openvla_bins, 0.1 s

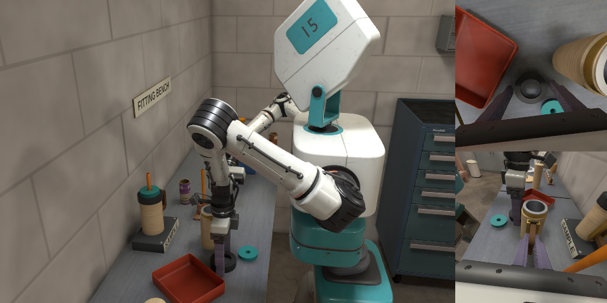R -33 199 1254, -20 84 -51, -97 -9 23, 12. L -13 325 1121, 1 92 39, 16 -39 91, 95. Base. Camera 748, -1 -92 -39

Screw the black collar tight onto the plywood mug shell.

128 128 128 128 128 128 0 128 128 128 128 128 128 188 128 128 128
